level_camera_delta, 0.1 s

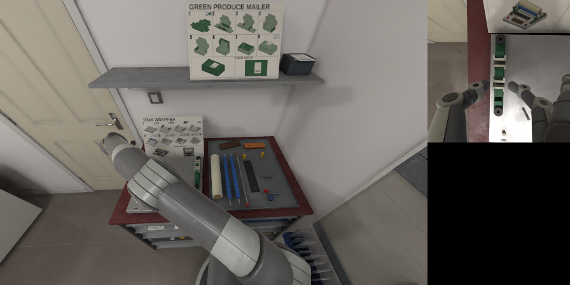R -442 697 509, -5 96 26, 100 5 1, 38, tips 0 -31 176, 30 125 157, 0 30 178, -30 125 157. Base. Camera 816, 0 69 72, 100 0 0

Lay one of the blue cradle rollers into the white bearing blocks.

R500500500500500500529t500479505i500489509m500521504r500489509 B500500500
